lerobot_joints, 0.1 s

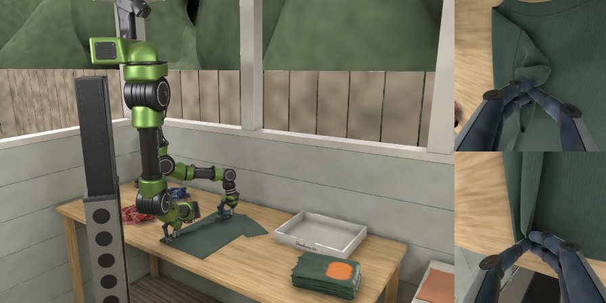R joints -58 -7 75 71 -65 77, 135 150 829, -27 32 -91, 58 -70 -42, 0, tips 0 -6 146, 12 7 146, -12 6 146. L joints 10 3 76 14 -72 116, 440 312 832, -27 33 -91, 58 -70 -42, 0, tips 0 6 146, 12 -5 147, -12 -5 147. Torso joints 799. Base. Camera 53 -1507 1659, 22 94 -25, 97 -23 -2
{"right_j1.pos": -58.1, "right_j2.pos": -7.2, "right_j3.pos": 75.3, "right_j4.pos": 71.3, "right_j5.pos": -64.8, "right_j6.pos": 76.6, "right_grip.pos": 0, "right_thumb_x.pos": 0.0, "right_thumb_y.pos": -6.0, "right_thumb_z.pos": 145.5, "right_index_x.pos": 11.5, "right_index_y.pos": 6.8, "right_index_z.pos": 146.1, "right_middle_x.pos": -11.5, "right_middle_y.pos": 5.9, "right_middle_z.pos": 146.3, "left_j1.pos": 10.2, "left_j2.pos": 2.9, "left_j3.pos": 75.8, "left_j4.pos": 13.8, "left_j5.pos": -71.7, "left_j6.pos": 115.7, "left_grip.pos": 0, "left_thumb_x.pos": 0.0, "left_thumb_y.pos": 6.4, "left_thumb_z.pos": 145.5, "left_index_x.pos": 11.5, "left_index_y.pos": -4.6, "left_index_z.pos": 146.8, "left_middle_x.pos": -11.5, "left_middle_y.pos": -5.0, "left_middle_z.pos": 146.5, "t1.pos": 798.9, "forward.pos": 0.0, "left.pos": 0.0, "turn_left.pos": 0.0}

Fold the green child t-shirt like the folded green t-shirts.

{"right_j1.pos": -58.4, "right_j2.pos": -7.3, "right_j3.pos": 76.1, "right_j4.pos": 71.1, "right_j5.pos": -64.8, "right_j6.pos": 77.5, "right_grip.pos": 0, "right_thumb_x.pos": 0.0, "right_thumb_y.pos": 17.5, "right_thumb_z.pos": 131.8, "right_index_x.pos": 11.5, "right_index_y.pos": -11.0, "right_index_z.pos": 137.3, "right_middle_x.pos": -11.5, "right_middle_y.pos": -11.3, "right_middle_z.pos": 137.6, "left_j1.pos": 11.2, "left_j2.pos": 1.6, "left_j3.pos": 79.6, "left_j4.pos": 13.7, "left_j5.pos": -74.4, "left_j6.pos": 115.4, "left_grip.pos": 0, "left_thumb_x.pos": 0.0, "left_thumb_y.pos": -17.4, "left_thumb_z.pos": 131.7, "left_index_x.pos": 11.5, "left_index_y.pos": 14.2, "left_index_z.pos": 136.9, "left_middle_x.pos": -11.5, "left_middle_y.pos": 13.0, "left_middle_z.pos": 136.9, "t1.pos": 798.9, "forward.pos": 0.0, "left.pos": 0.0, "turn_left.pos": 0.0}
